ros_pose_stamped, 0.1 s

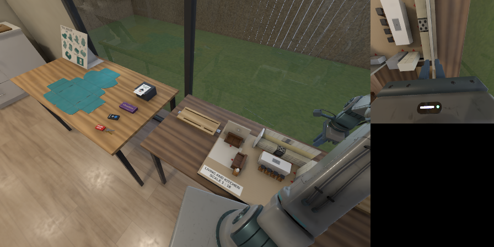R 524 -304 188, 0 0 -100, 96 -26 0, 14. Base. Camera -4 173 776, 60 19 -78, 30 -95 0
pose: {position: {x: 0.5237, y: -0.3040, z: 0.1884}, orientation: {x: 0.795, y: 0.607, z: -0.001, w: 0.001}}
gripper: {position: 0.0136}
base: {forward: 0.0000, left: 0.0000, turn_left: 0.000}

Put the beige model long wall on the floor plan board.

pose: {position: {x: 0.5039, y: -0.3644, z: 0.1848}, orientation: {x: 0.795, y: 0.607, z: 0.000, w: 0.001}}
gripper: {position: 0.0216}
